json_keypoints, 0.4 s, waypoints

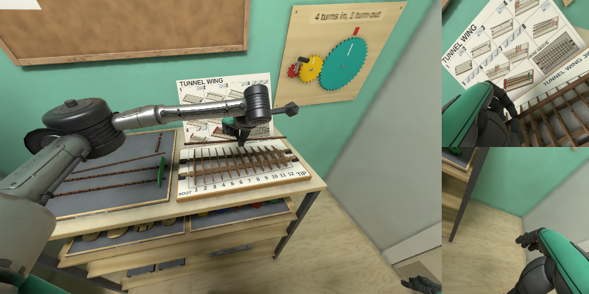R 301 -432 712, 0 0 -100, 100 0 0, 96, tips 15 -12 123, 21 106 124, 4 106 125, -13 107 122, -28 104 102. L 557 89 974, 7 11 -99, -88 -45 -11, 0, tips 18 -37 105, 19 -55 107, 6 -45 65, -10 -42 57, -21 -41 52. Base. Head 15 30. Camera 154 25 1281, 74 23 -63, 26 -96 -4
{"right": {"points": [300.5, -431.5, 831.5, 242.8, -431.9, 711.4, 358.8, -432.0, 711.7], "thumb": [15.0, -12.1, 123.0], "index": [21.1, 105.7, 124.2], "middle": [4.0, 106.3, 125.3], "ring": [-12.5, 106.7, 121.6], "little": [-28.1, 104.4, 102.2]}, "left": {"points": [549.0, 75.7, 1092.7, 548.4, 84.0, 972.6, 566.1, 93.0, 974.8], "thumb": [17.9, -37.1, 105.2], "index": [18.8, -54.5, 107.3], "middle": [6.4, -44.5, 64.7], "ring": [-10.4, -42.0, 57.4], "little": [-21.5, -40.9, 52.2]}, "base": [0.0, 0.0, 0.000], "head": [0.270, 0.531]}

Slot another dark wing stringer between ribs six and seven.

{"right": {"points": [300.8, -432.1, 831.1, 243.0, -432.4, 711.0, 359.0, -432.4, 711.2], "thumb": [14.9, -12.0, 123.1], "index": [21.1, 105.6, 124.3], "ring": [-12.6, 106.7, 121.6]}, "left": {"points": [549.8, 73.8, 1060.1, 549.1, 82.2, 939.9, 566.8, 91.2, 942.1], "thumb": [17.5, -39.4, 104.1], "index": [19.0, -51.9, 105.9], "middle": [6.4, -44.4, 65.3], "ring": [-10.6, -42.3, 57.1], "little": [-21.1, -40.9, 52.1]}, "base": [0.2, -0.4, 0.000]}
